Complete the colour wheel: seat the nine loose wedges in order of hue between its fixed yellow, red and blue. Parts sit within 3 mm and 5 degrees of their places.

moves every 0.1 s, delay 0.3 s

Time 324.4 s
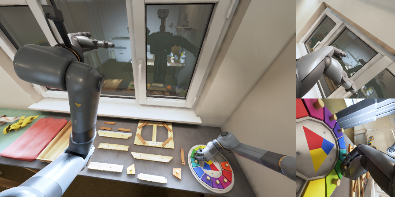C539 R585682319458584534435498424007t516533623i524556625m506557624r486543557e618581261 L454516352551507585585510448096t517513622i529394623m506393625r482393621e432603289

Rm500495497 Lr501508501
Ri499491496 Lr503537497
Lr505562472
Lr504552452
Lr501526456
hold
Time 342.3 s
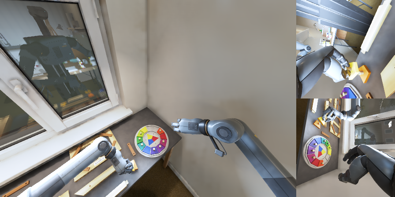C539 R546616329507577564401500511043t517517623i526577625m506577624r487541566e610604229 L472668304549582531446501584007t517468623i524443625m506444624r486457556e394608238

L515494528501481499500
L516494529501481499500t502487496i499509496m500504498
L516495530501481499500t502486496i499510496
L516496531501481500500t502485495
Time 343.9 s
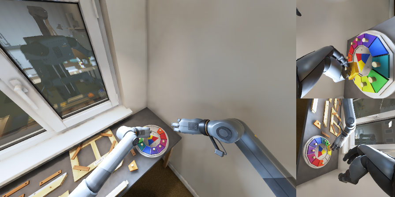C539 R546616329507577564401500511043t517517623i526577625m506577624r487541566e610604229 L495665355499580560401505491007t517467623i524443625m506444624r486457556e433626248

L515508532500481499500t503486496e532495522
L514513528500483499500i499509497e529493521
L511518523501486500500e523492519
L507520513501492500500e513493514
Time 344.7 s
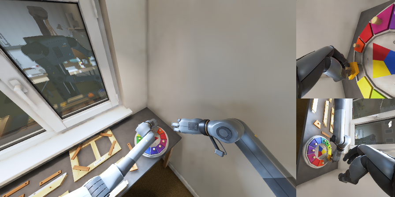C539 R546616329507577564401500511043t517517623i526577625m506577624r487541566e610604229 L504676375477580555413508451007t517467623i524443625m506444624r486457556e451622263

Lt501492498i499508497
L499500500
L495500502500502499500t502491497
L492500504500503499500e484498507
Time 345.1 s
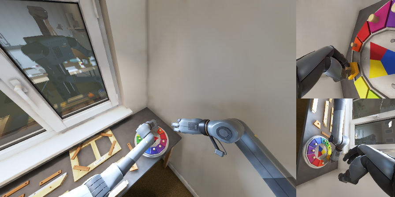C539 R546616329507577564401500511043t517517623i526577625m506577624r487541566e610604229 L504677375477580555413508452007t517467623i524443625m506444624r486457556e451622264

L494503504e486497508
L498506501e493498505
L500507500t502489497i499508497m500503499e499499502
L500506499t502488497e501500500
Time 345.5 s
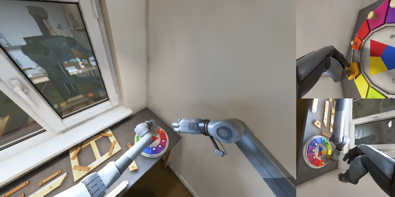C539 R546616329507577564401500511043t517517623i526577625m506577624r487541566e610604229 L502677377479580556412509454008t517468623i524444625m506444623r486457556e447621266

L500503498e501500498
L500502496
L500501495
L500501495e494501499
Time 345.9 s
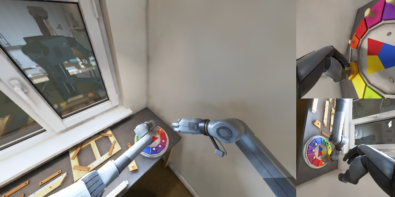C539 R546616329507577564401500511043t517517623i526577625m506577624r487541566e610604229 L502679376479580556412509454007t517467623i524443625m506444624r486457556e446621267

L500501498497501499500t502490497e490497508
L499502501494501499500e490493515
L499503503493500499500
L498503504493499499500
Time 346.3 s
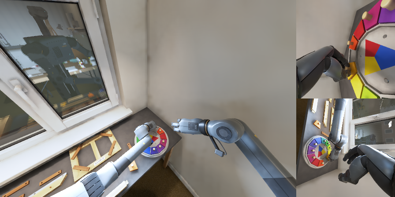C539 R546616329507577564401500511043t517517623i526577625m506577624r487541566e610604229 L502680375480581555411509454007t517467623i524443625m506444624r486457556e444621267

hold
Lt502488496i499510496m500504498
L499501499t502487496i499511496m500505498
hold
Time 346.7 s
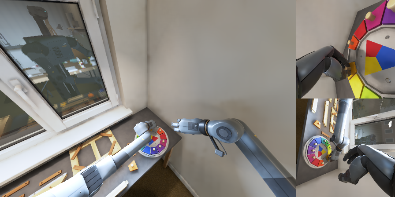C539 R546616329507577564401500511043t517517623i526577625m506577624r487541566e610604229 L502681376481586548412506453007t517467623i524443625m506444624r486457556e443618272

Lt501490497i499508497m500504498
L499501500t501497499i500503499m500501499
L499500500t500501500i500499500m500499500
Lt500501500i500499500m500499500
L499498500t500502500i500499500m500498500
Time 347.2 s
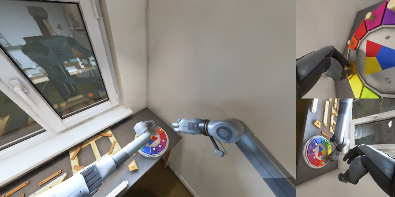C539 R546616329507577564401500511043t517517623i526577625m506577624r487541566e610604229 L503681376481586548412506453007t517467623i524443625m506443624r486457556e443618272

L500497500t500503500i500498500m500498500
L500495500t500506500i501493500m500493500r500501502
L500491500t500511500i501487499m500488500r500501505e491498504
L499485499500501500500t500514500i501486499m500485500r500502506
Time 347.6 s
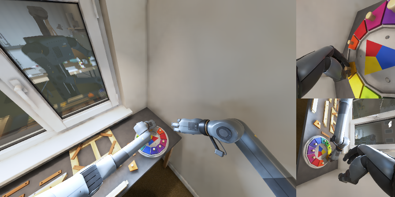C539 R546616329507577564401500511043t517517623i526577625m506577624r487541566e610604229 L502680376481586547412506453012t517469623i525441625m506441624r486457556e443618272

L498478493500502500500t500509500i501489499r500502506
L495474485500503500500r500501505
L489477471501506501500i500498500r500500504
L484482459501509501500
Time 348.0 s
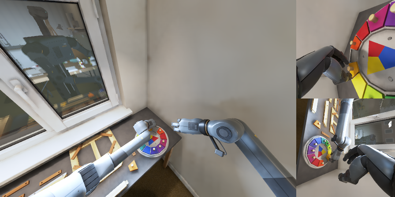C539 R546616329507577564401500511043t517517623i526577625m506577624r487541566e610604229 L502675375481586548411506454038t517481623i526427624m506427624r487459562e437617272

L481489452501511501500
L480493451501511501500
L480497450501511501500
L480498450501511501500
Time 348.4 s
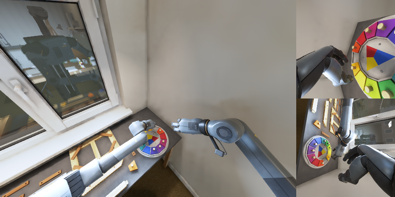C539 R546616329506577564401500510043t517517623i526577625m506577624r487541566e610604229 L497666362485585551407506463043t517483623i526423624m506424624r487460566e421618263

L480500451501511501500
L480501451500511501500
L480503450500511501500
L480505450501511501500
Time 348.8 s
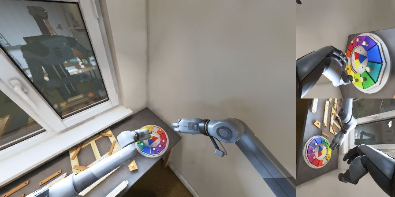C539 R546616329506577564401500510043t517517623i526577625m506577624r487541566e610604229 L489664341492583555402505479043t517483623i526423624m506424624r487460567e404614249

L480507451501511501500
L480508453501511502500
L483510458501509502500
L486513465501507501500
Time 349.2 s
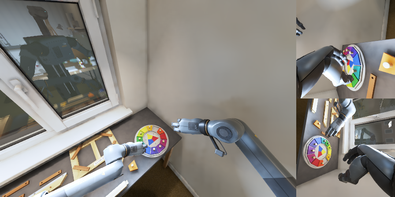C539 R546616329507577564401500511043t517517623i526577625m506577624r487541566e610604229 L481665320500582557400503496043t517483623i526423624m506424624r487460567e390603237

L491514478500505500500
L495514489500503501500
L498509496
hold
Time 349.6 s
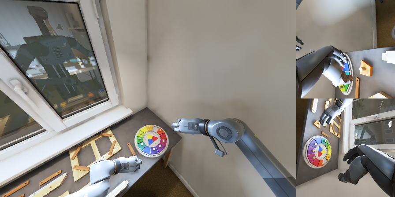C539 R546616329507577564401500511043t517517623i526577625m506577624r487541566e610604229 L475670303506581558400501508043t517483623i526423624m506424624r487460567e384595230

hold
hold
L499509506t500495500i500504500m500504500
L498518511
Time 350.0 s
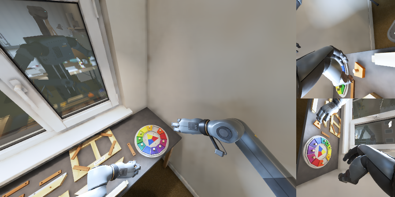C539 R546616329507577564401500511043t517517623i526577625m506577624r487541566e610604229 L474673301506581558400500510043t517483623i526423624m506424624r487460567e384596229

L498521511i500504500m500504500
L499519506t500497500i500504500m500504500
L500512503t500497500i500504500m500504500
L500506501i500504500m500504500
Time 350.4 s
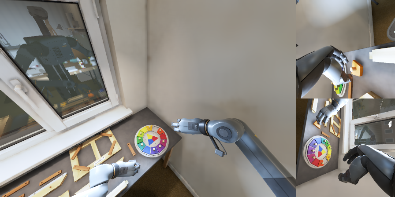C539 R546616329507577564401500511043t517517623i526577625m506577624r487541566e610604229 L473679305506581558400500510035t517479623i526427624m506428624r487460567e386598232

Lt500497500i500504500m500504500
Lt500497500i500504500m500504500
Lt500497500i500504500m500504500
Lt500497500i500504500m500504500
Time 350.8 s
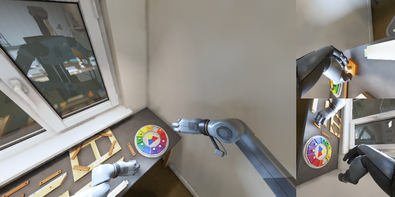C539 R546616329507577564401500511043t517517623i526577625m506577624r487541566e610604229 L473682306506581558400500510027t517476623i525432624m506433624r487460567e387600233

Lt500497500i500504500m500504500
Lt500497500i500504500m500504500
Lt500496500i500504500m500504500
Li500504500m500504500
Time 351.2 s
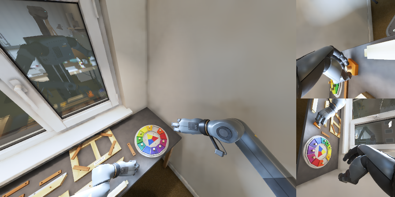C539 R546616329507577564401500511043t517517623i526577625m506577624r487541566e610604229 L473682306506581558400500510019t517473623i525437624m506438624r487460567e387600233

Lt500496500i500504500
Lt500496500
Lt500498500i500501500
Lt501494498i500503499m500503499r500500498
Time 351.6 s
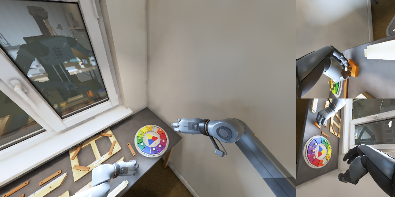C539 R546616329507577564401500511043t517517623i526577625m506577624r487541566e610604229 L473682306506581558400500510011t517469623i525441625m506442624r487460567e387600233

Lt501489497i500506498m500505498r500500497
Lt501488496m500505497r500500497
L500498500t501488497i499508498m500506498r500500497
L500490500i499508497r500500497
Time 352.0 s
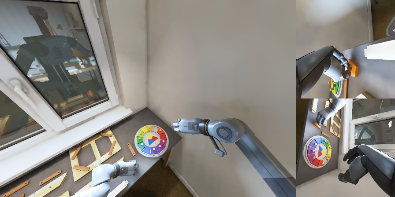C539 R546616329507577564401500511043t517517623i526577625m506577624r487541566e610604229 L473682306506581558400500510008t517467623i524442625m506444624r487460565e387600233

L501480501m500504499r500500497
L505472508500498499500t502490497m500502499r500500497
L510468517500495499500t502492497m500499500
L518472528501492499500t502493498r500499497
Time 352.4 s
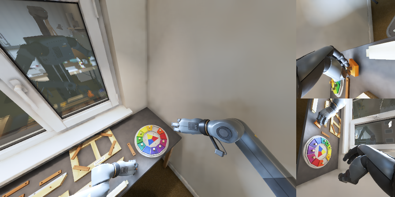C539 R546616329507577564401500511043t517517623i526577625m506577624r487541566e610604229 L473678306506581558400500510004t516465623i524442625m506448623r487460561e385598233

L525479539501489499500i499507498m500499501e527531508
L529487544501487499500e537539512
L530491546501486499500t502491497i499508497r500499499e543538516
L530495547501486498500i499509497
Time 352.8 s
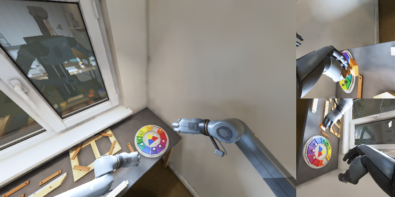C539 R546616329507577564401500511043t517517623i526577625m506577624r487541566e610604229 L480667317501581559400502499005t517466623i525442625m506447623r487459557e390604236

L530496547501486498500t502489497i499511496m500502499r500499499
L529498546501486499500
L530500546501486499500m500503499
L530502547502486498500t502491497i499509497
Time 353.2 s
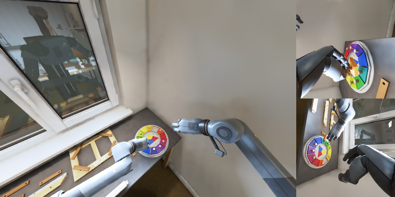C539 R546616329507577564401500511043t517517623i526577625m506577624r487541566e610604229 L492664337491581558403505478004t517464622i524442625m506446624r486458556e410619244

L530504547502486498500
L529506547501487498500t501492498i499508498m500502499e547497535
L528509545501487498500t501493498i499507498m500501499e537488543
L523513540501488498500t501494498e531483541
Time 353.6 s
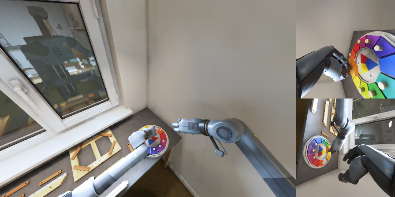C539 R546616329507577564401500511043t517517623i526577625m506577624r487541566e610604229 L504665357481581556410507458004t517465623i524442625m506447624r486457556e433624255

L519517532501491499500t501495499e527483534
L511517520501495499500t501496499i499506498m500499500e517487523
L504516509501498499500r500500501e510493511
L500510502
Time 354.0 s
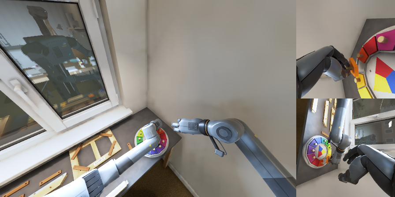C539 R546616329507577564401500511043t517517623i526577625m506577624r487541566e610604229 L514670373473582551418509443004t517465623i524442625m506447624r486457556e448618272

L499504500t501498499i500505498r500500502
Lr500501502
Lt501497499i500505498r500501502
L499500501501499501500t502493498i500506498m500501500
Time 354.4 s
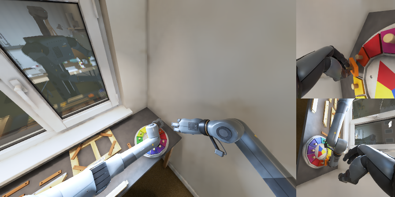C539 R546616329507577564401500511043t517517623i526577625m506577624r487541566e610604229 L516675376473581552419510442005t517466623i524442625m506446624r486457557e451616275

L500501500505497503500t502491498m500503499r500500499
L501501499509494505500m500504498r500499498
L502502498512493506500t500495499i500501500m500503498
L502503498512493506500t499497499e510498502
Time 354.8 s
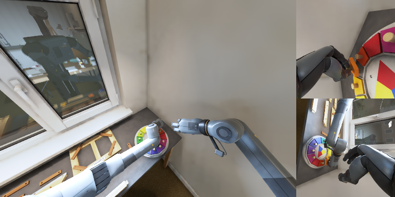C539 R546616329507577564401500511043t517517623i526577625m506577624r487541566e610604229 L515675376470579553420510440000t518463622i524447623m506445625r487458559e452616274

L502503498512493506500t499503502i500496501m500495502r500501507
L501501500508496504500e506495506
L500500500r500500506
Lm500499500r500501504
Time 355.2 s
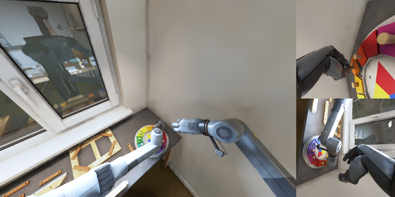C539 R546616329507577564401500511043t517517623i526577625m506577624r487541566e610604229 L516676375458566562426514434000t517460622i524446624m506447623r487458559e457616274

hold
Lt500501500i500499500m500499500
Lt500507500i501493500m500493500
L500499500t500512500i501488500m500488500
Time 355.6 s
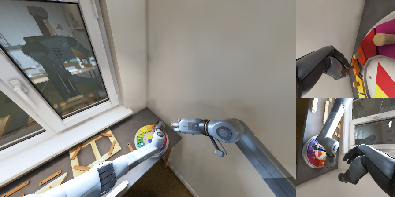C539 R546616329507577564401500511043t517517623i526577625m506577624r487541566e610604229 L516676375456564563426515434003t517463624i524443624m506443625r487459566e457615275

L500498500t500516500i501485500m500484500
L500498500t500514500i501487500m500487500
L500497500m500492500
L500496500
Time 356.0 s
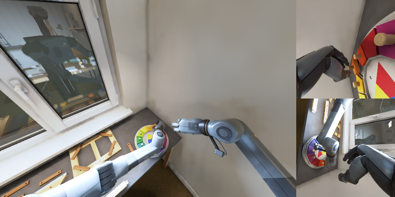C539 R546616329507577564401500511043t517517623i526577625m506577624r487541566e610604229 L516675375456564563426514434026t517474624i525432624m506432625r487460566e457615274

L500495500
L500493500i500499500
L500490499
L500486499
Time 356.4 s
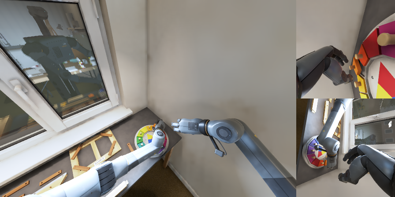C539 R546616329507577564401500511043t517517623i526577625m506577624r487541566e610604229 L516674375456564563426515434042t517483624i526424624m506424625r487460566e456616274

L499485499
L499484500
L500488500
hold
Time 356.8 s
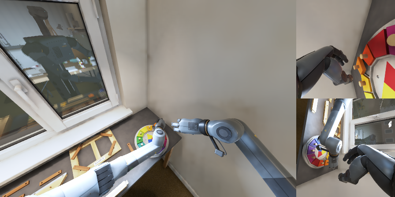C539 R546616329507577564401500511043t517517623i526577625m506577624r487541566e610604229 L516668375456564563426515434043t517483624i526424624m506424625r487460566e454617273

hold
L500501500498503500500
L500501500496506500500
L498502501494509500500
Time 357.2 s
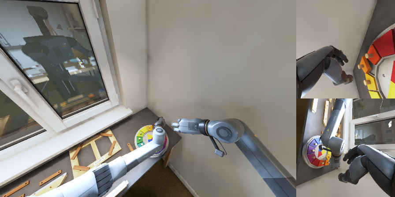C539 R546616329507577564401500511043t517517623i526577625m506577624r487541566e610604229 L516665375456564563426514434043t517483624i526424624m506424625r487460566e453617273

L497503501492512500500
L498503501491515499500
L498503502490516498500
L497504502489516498500
